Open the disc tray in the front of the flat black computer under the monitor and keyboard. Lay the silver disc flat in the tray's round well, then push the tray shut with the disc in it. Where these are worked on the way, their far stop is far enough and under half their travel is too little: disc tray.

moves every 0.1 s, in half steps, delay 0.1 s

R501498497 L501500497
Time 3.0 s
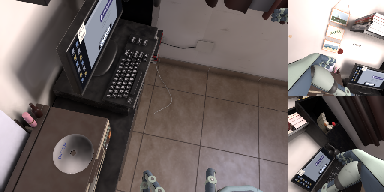C561 R597613375402509485487519597081t513490603i518589604m503590605r489590602e716604350 L517596274490536593599506509081t513510603i518411604m503411605r489410602e601566255

L495514509498500496500t500497501i500503501m500504500r500504500
L486538528494500492500t500493501i500507501m500507500r500507500
L478562548492502486500t500490501i500510501m500510500r500510500
L472580559489502481500t500489500i500510500m500511500r500510500e464512543
L469588562488500479500t500489500i500510500m500511500r500511500e464516543
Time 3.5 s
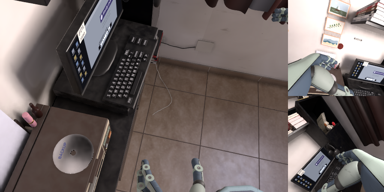C561 R597613375402509485487519597081t513490603i518589604m503590605r489590602e716604350 L514606281493541591600499508069t513502605i518420606m503419605r490419602e598567260

L469586562488500479500t500489500i500510500m500511500r500511500
L472586563490498478500t500489500i500511500m500511500r500511500
L475586566493496479500t500489500i500511500m500511500r500511500
L480588568496492477500t500489500i500511500m500511500r500511500e472534554
L485588568501488473500t500490500i500511500m500511500r500511500e478524534
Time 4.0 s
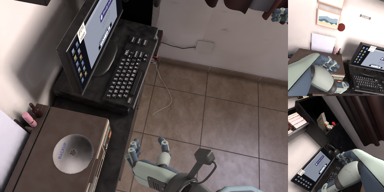C561 R597613375402509485487519597081t513490603i518589604m503590605r489590602e716604350 L506629298501549587597480510036t513485605i518437606m503437605r490436602e588574273

L491584568506484471500t500491500i500506500m500505500r500505500e483514516
L497580565511480471500t500496500i500505500m500505500r500505500e484510509
L501574561514476474500t500500499i500502500m500501500e486508508
L504568557514474474500t501491497i500507498m500504499e485510511
L509560553515474476500t500498500i500501500m500501500e486510513
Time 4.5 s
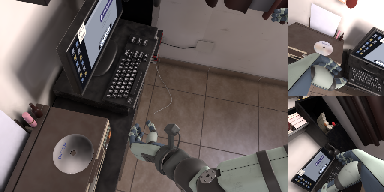C561 R597613375402509485487519597081t513490603i518589604m503590605r489590602e716604350 L505650317498542591586455522018t513476604i518446606m503446605r490446602e582577278

L512554550518474476500t500495499i500503499m500502499e484510509
L513550547518472476500t501489497i500506498m500504499e482510508
L513548543518472476500t500502501i500498500m500500501e477512508
L515546542519472478500m500499501e476514509
L515544542519472478500e478520514
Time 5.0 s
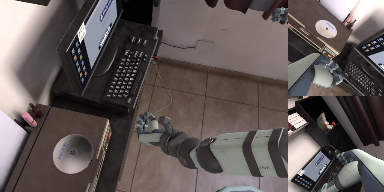C561 R597613375402509485487519597081t513490603i518589604m503590605r489590602e716604350 L507663330483529594568434532007t513469603i518450604m503448605r490446602e578580280

L515542542519472478500m500499500e475522518
L515542544519472478500e474526521
L515544544521474477500e470530520
L517544543519474478500e471534522
L515544542519472478500e463536519
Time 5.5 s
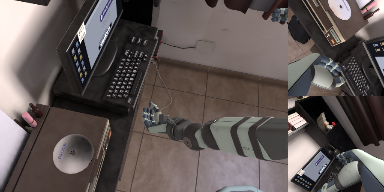C561 R597613375402509485487519597081t513490603i518589604m503590605r489590602e716604350 L510674342465517592545417533015t513474605i518447605m503447605r490446602e571585284

L515542544519472478500e454542514
L515542544521472477500e449548512
L517542543519474478500e449552514
L518542545519474478500e447560513
L517542547519474478500e438574508
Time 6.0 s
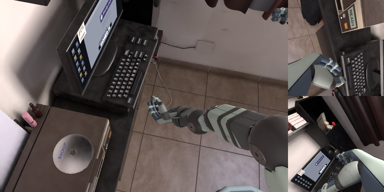C561 R597613375402509485487519597081t513490603i518589604m503590605r489590602e716604350 L513685354446511583520406526015t513474605i518447605m503447605r490446602e560596287

L517540547521472477500e436586505
L516540545521472477500e446592507
L515538542520474480500e466590511
L514534540518478481500e483582516
L512524525511484486500e492560510
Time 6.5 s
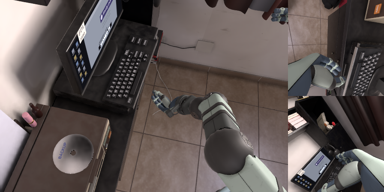C561 R597613375402509485487519597081t513490603i518589604m503590605r489590602e716604350 L516696365429510569497401511015t513474605i518447605m503447605r490446602e546617290

L507510510506492493500
hold
hold
hold
hold
hold
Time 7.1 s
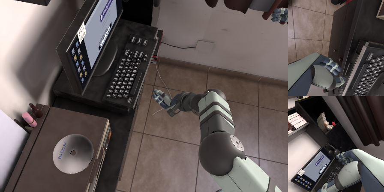C561 R597613375402509485486519597081t513490603i518589604m503590605r489590602e716604350 L517698368425511566492401507015t513474605i518447605m503447605r490446602e545624291

hold
L500496496
hold
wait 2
L490522507503500503500e494536501
L478544514507500506500e490566507
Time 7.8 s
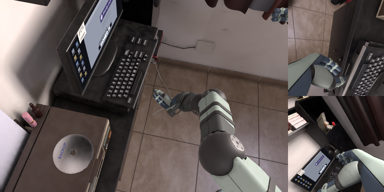C561 R597613375402509485486519597081t513490603i518589604m503590605r489590602e716604350 L517698368426510566492401507015t513474605i518447605m503447605r490446602e545624290

L467558519508500507500e492580501
L464552523508500507500e498578501
L465538520505500506500e503564501
L467520519504500505500e508548503
L471506518
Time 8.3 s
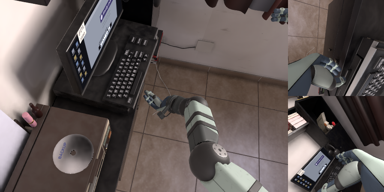C561 R597613375402509485487519597081t513490603i518589604m503590605r489590602e716604350 L508710373425502566498400502015t513474605i518447605m503447605r490446602e544641291

L477502513
L485496507
hold
hold
L501500497
hold
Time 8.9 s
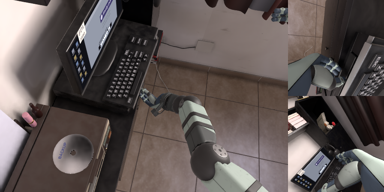C561 R597613375402509485487519597081t513490603i518589604m503590605r489590602e716604350 L503711376425501566499400501015t513474605i518447605m503447605r490446602e545645291

hold
Lt500497500i500501500m500502500r500502500
Lt500494500i500504500m500505500r500505500
Lm500505500r500505500
Lt500495500i500504500m500506500r500505500
Lt500495500i500504500m500506500r500505500
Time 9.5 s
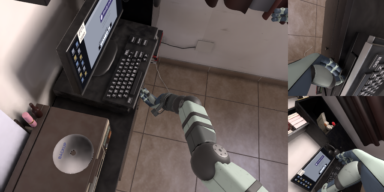C561 R597613375402509485487519597081t513490603i518589604m503590605r489590602e716604350 L503711376425502566499400501007t513470605i518450605m503451606r490450602e545645292

Lt500498500i500504501m500506500r500505500
Lt500500499i500505500m500500499r500505500
Lt500498499i500505500m500502499
Lt501482493i499508496m500507496r500505500
Lt504468485i499516492m501512495
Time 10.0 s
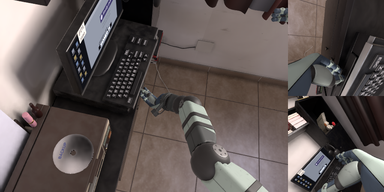C561 R597613375402509485487519597081t513490603i518589604m503590605r489590602e716604350 L503711376425502566499400501003t513469605i518454606m503454606r489457602e545645292

Lt506460475i498521487m501514492
Lt506462476
L503498497i501522488m500515492
L506498495
L514498492
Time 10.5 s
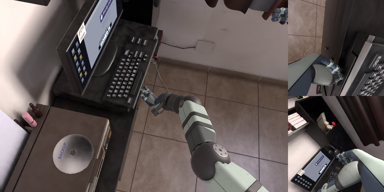C561 R597613375402509485487519597081t513490603i518589604m503590605r489590602e716604350 L503711376425502566499400501000t513465604i518454605m505454606r489461602e545645292

L527498488
L541498484
L554498478e495506494
L562498476e491512491
L567498474e494518492
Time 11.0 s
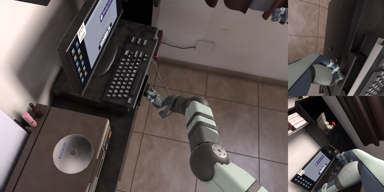C561 R597613375402509485486519597081t513490603i518589604m503590605r489590602e716604350 L512711374425502566499400501000t513465604i518454605m504454606r489461602e544644291

L572498474e497526493
L568496476e498538490
L562496476e500540491
L548496480e503538492
L536496483e506534493
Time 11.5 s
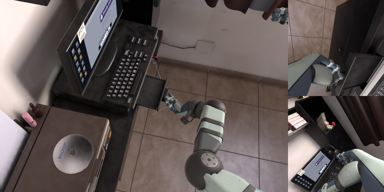C561 R597613375402509485486519597081t513490603i518589604m503590605r489590602e716604350 L529711369425502566499400502000t513465604i518454605m504454607r489461602e542651288

L527496488t505465477m501516490e505526496
L519496489e503520497
L512496492e503516497
L506496493e500512496
L504496494
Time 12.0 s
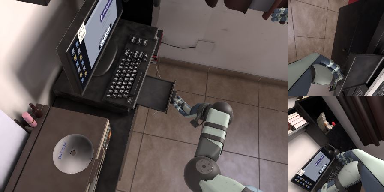C561 R597613375402509485486519597081t513490603i518589604m503590605r489590602e716604350 L536711367425502566499400502000t513465604i518454606m502454606r489461602e543657286

hold
Lm503515492
hold
Lt504472485i498518491m502511494
L504496494t501490496i499506497m501504498
L506496493t500501500i500499500m501500500
Lm501500500r500499500
L508498494502500499500t500501500m500499500r500498500
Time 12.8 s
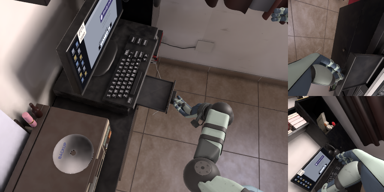C561 R597613375402509485486519597081t513490603i518589604m503590605r489590602e716604350 L536711367425502566499400502000t513466604i518452606m501454606r489461602e543658286

L512498488502506499500t500501500i500501500m500498500
L516494477500514500500t500503500i500499499m500496500r500496500
L512484459497522503500t500507500i500494499m500494500r500493500
L505470447494530507500t500510500i500491499m501492499r500484501
L486450440490532511500t500511500i499490500m501490500r500483501
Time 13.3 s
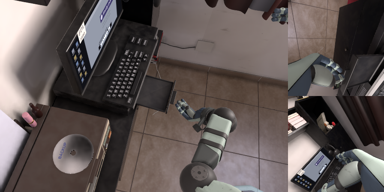C561 R597613375402509485486519597081t513490603i518589604m503590605r489590602e716604350 L540710362431502573500400502007t513469604i518450605m502450606r489457602e539657282

L466432439487532515500t500512500i499490500m501490500r500489499
L455424439484530518500t500512500i500489500m501489500r500489499
L453424440485530520500t500512500i500489500m501489500r500490499
L449424442483530521500t500512500i500489500m500489500r500487500
L446426443483528521500t500512500i500489500m500489500r500487500
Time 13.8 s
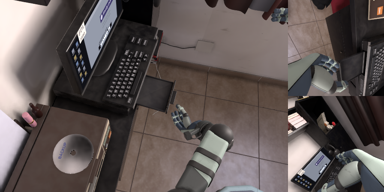C561 R597613375402509485486519597081t513490603i518589604m503590605r489590602e716604350 L533694347454504589515402512040t513487604i518433605m503434605r489436602e524643263

L440430446481524522500t500511500i500489500m500489500r500487500
L433434449478520525500t500511500i500491500m500489500r500489500
L425442455477516528500t500511500i500490500m500489500r500489500
L421448461476514529500t500510499i500492499m500490500r500491500
L418454465476510529500i500495499r500494500
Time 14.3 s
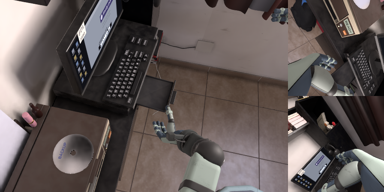C561 R597613375402509485486519597081t513490603i518589604m503590605r489590602e716604350 L517677334472514595538411524076t513505605i518416605m503416606r489416602e519631240

L415456468476508529500e500492467
L413460469477506530500
L413462469475506531500
L413462469475504531500
L415462468477504530500
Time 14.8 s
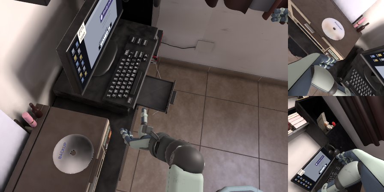C561 R597613375402509485487519597081t513490603i518589604m503590605r489590602e716604350 L495667325474529592561431539081t513511603i518411604m503410606r489410602e519628231

L415470462476504529500
L414478456474504529500
L412490448473504528500
L412500441473502528500
L418514436474502525500
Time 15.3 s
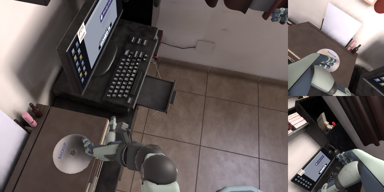C561 R597613375402509485487519597081t513490603i518589604m503590605r489590602e716604350 L472661314469542585577458549081t513511603i518411604m503410606r489410602e520627224

L427522436475500522500
L442522445479500516500
L457516458485500511500
L478508477
L496502491497500503500
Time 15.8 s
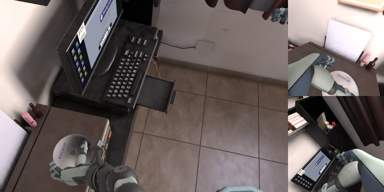C561 R597613374402509485487519597081t513490603i518589604m503590605r489590602e716604350 L454666299462553576582482554081t513511603i518411604m503410606r489410602e521630217

hold
hold
hold
L502498499
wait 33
L495504509
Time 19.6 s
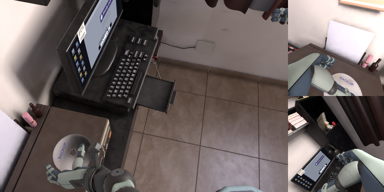C561 R597613375402509485487519597081t513490603i518589604m503590605r489590602e716604350 L454667298461553575582484554081t513511603i518411604m503410606r489410602e521631216

L485512520
L479520527
L479524527
L484528523
L486530517
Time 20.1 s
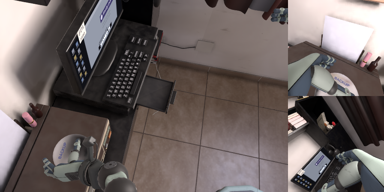C561 R597613375402509485487519597081t513490603i518589604m503590605r489590602e716604350 L449671303461553575582484554081t513511603i518411604m503410606r489410602e520631222

L493524510
L501512506
L508502503
L515500504
L524500509
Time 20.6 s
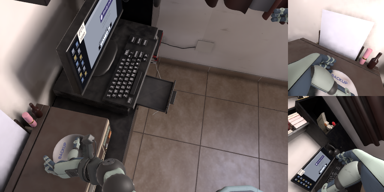C561 R597613374402509485487519597081t513490603i518589604m503590605r489590602e716604350 L448676306461553575582484554081t513511603i518411604m503410606r490410602e519631226

L531500515
L537500518502500499500r499500500
L540500519
L540500521
L538500520r498502500
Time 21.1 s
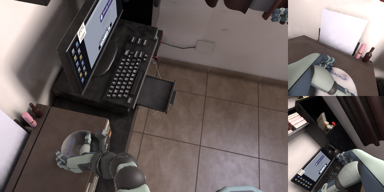C561 R597613375402509485487519597081t513490603i518589604m503590605r489590602e716604350 L455676310461553575582484554081t513511603i518411604m503410606r491409602e519631227

L533500516
L527500512
L517500508
L508500503r498502501
hold
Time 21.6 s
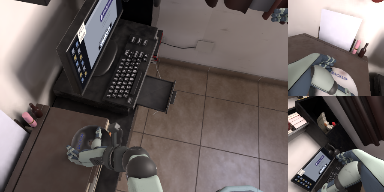C561 R597613375402509485487519597081t513490603i518589604m503590605r489590602e716604350 L462676314460553575582484555081t513511603i518411604m503410606r490409601e519630230

hold
Lr497503501
hold
hold
hold
hold
hold
hold
Lr497503501
hold
hold
hold
L502502499
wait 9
Lr497503502
hold
hold
Lr497503501
hold
Lr497502500
hold
L501496497t500493501i500505501m500502499r498503500
L503486492506496493500t500490501i500508501m500505499r499505500
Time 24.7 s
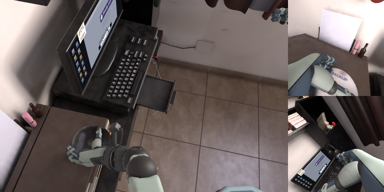C561 R597613375402509485487519597081t513490603i518589604m503590605r489590602e716604350 L462676314460553575582484555081t513510603i518411604m503410606r490410602e519630231

L509478485512490488500i500507501m500505500r500504500
L524472480519486483500t500494500i500505500m500506500r501504499
L536474477522482481500t500494500i500505500m500506500r501504500
L540478477523480478500t500493500m500505500r500504500
L539486474523480478500t500493500i500505500m500506500r500505500
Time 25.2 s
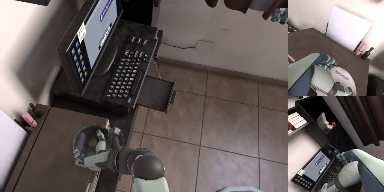C561 R597613374402509485486519597081t513490603i518589604m503590605r489590602e716604350 L467671310458547578573466560064t513498604i518422605m503419605r489418602e519629228

L538492472522480477500t500493500i500505500m500506500r500504500
L538496472522480477500t500494500i500505500m500505500r500505500
L537502475523480478500t500495500i500505500m500505500r500505500
L536508477523480478500t500495500i500505500m500505500r500505500e502496486
L533516481522480477500i500505500m500505500r500505500e503492488
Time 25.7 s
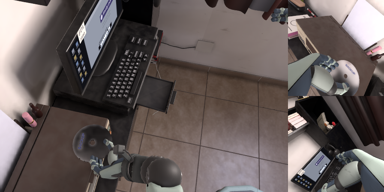C561 R597613375402509485486519597081t513490603i518589604m503590605r489590602e716604350 L477670303453540579552441561047t513489604i518430605m503427605r489425602e520628224

L527522483522480477500t500497500i500505500m500505500r500505500e503494488
L523530487523480478500t500497500i500505500m500505500r500505500
L519532494523480478500t500497500i500505500m500505500r500505500
L514532498522480477500t500497500i500505500m500505500r500505500
L508530503522480477500t500497500i500505500m500505500r500505500
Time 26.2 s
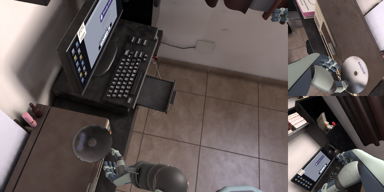C561 R597613375402509485487519597081t513490603i518589604m503590605r489590602e716604350 L482677301446533577528420554035t513484604i518438605m503435605r489433602e520628221

L501528508523482478500t500497500i500505500m500505500r500505500
L497524512523482478500t500497500i500505500m500504500r500505500
L491518515523482478500t500497500i500505500m500504500r500505500
L489512518521482479500t500497500i500505500m500504500r500505500
L488508517515486484500t500496500i500506500m500504500r500505500
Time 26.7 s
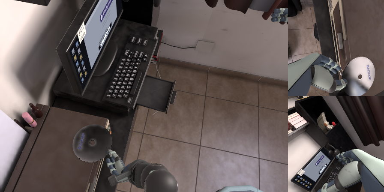C561 R597613375402509485487519597081t513490603i518589604m503590605r489590602e716604350 L481683304438528574503408538023t513480604i518445605m503442605r489441602e520630220

L489502514511492491500i500506500m500504500r500505500
L494500507t500496500i500506500m500504500r500505500
L501498502t500496500i500506500m500505500r500505500
L502498499500500500500t500496500i500506500m500505500r500505500
Lt499496500i500505499m500505500r500506500
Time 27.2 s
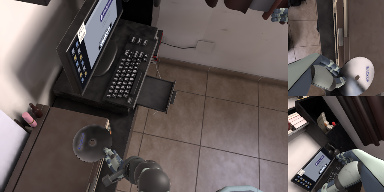C561 R597613375402509485487519597081t513490603i518589604m503590605r489590602e716604350 L479684306436527572495405532010t513474604i518454606m503449605r489448602e520631222

Lt499496500i500504499m500505500r500506500
Lt500496500m500505500r500506500
Lt500495500m500505500r500505500
Lt500498500m500500499r500505500
Lt502484494i499510496m500503498r500505500
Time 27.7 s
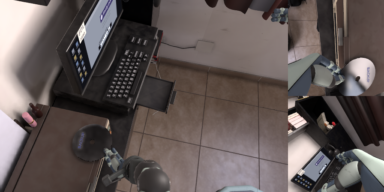C561 R597613375402509485487519597081t513490603i518589604m503590605r489590602e716604350 L479684306436528572495405532000t513470605i518457606m503456605r489457603e520631222

Lt504472485i498519491m501506496
Lt505466478i497523486m501509495
Lt505468480i497524486
L504494500i497525485m500510495r500501499
L506474508502508499500
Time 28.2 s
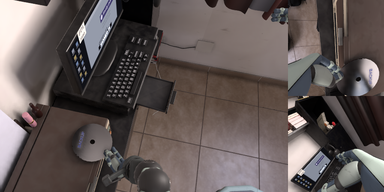C561 R597613375402509485487519597081t513490603i518589604m503590605r489590602e716604350 L479684306436527572495405532000t513465603i518458605m505457604r489461603e520631222

L516456521504518500500
L541456536505524502500m497511494
L567470551506528504500
L585488560506528504500
L590506562507528501500
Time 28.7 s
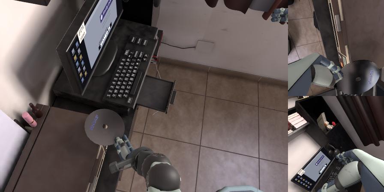C561 R597613374402509485487519597081t513490603i518589604m503590605r489590602e716604350 L489676316450523583502404528000t513465603i518458605m507457604r489462602e520629223

L590526562507528501500m497512493
L584540563507530501500
L577552564507530501500e494528545
L572558562507530501500e495534546
L567562560508530503500
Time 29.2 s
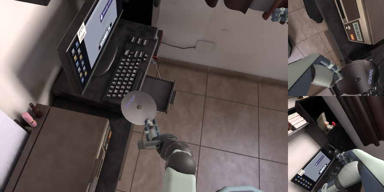C561 R597613375402509485487519597081t513490603i518589604m503590605r489590602e716604350 L511685334473518595510403521000t513465603i518458605m505456604r489462602e519631232

L561560556508528503500
L547550545505522502500
L532536532504516500500
L518518516
hold
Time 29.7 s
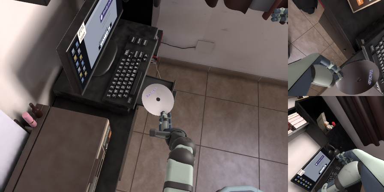C561 R597613375402509485487519597081t513490603i518589604m503590605r489590602e716604350 L523698346492513599515402514000t513465603i518458605m505456604r489462602e519638243

Lt506470482
hold
L500500500499502498500
L495506504493508494500
L491514509486514489500
L483522512480518485500
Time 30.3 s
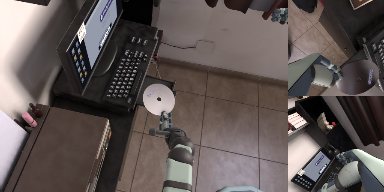C561 R597613375402509485487519597081t513490603i518589604m503590605r489590602e716604350 L523699347495515599513402515000t513465603i518458605m505457604r489462602e519638244

L481526515478520481500
L478526519478522481500
L473524519480524485500
L469516519487524491500m500513492
L469510519493520494500
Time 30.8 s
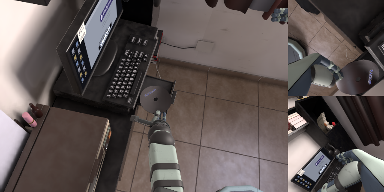C561 R597613375402509485487519597081t513490603i518589604m503590605r489590602e716604350 L518706351516531594503405531000t513465603i518458605m505457604r489462602e521637254

L474512516497514499500
L483516510500508500500i497525485m502511493
L494520505
L498518501
L500510500
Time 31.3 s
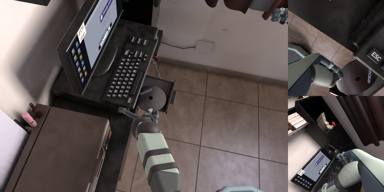C561 R597613375402509485487519597081t513490603i518589604m503590605r489590602e716604350 L512710355528533590504406533000t513465603i518458605m502457604r490463601e524639263

hold
hold
Lt507470483i497523487r500499501
Lt503485494i499512495m502505498
Lt500500499i500499500m500500501r500499500
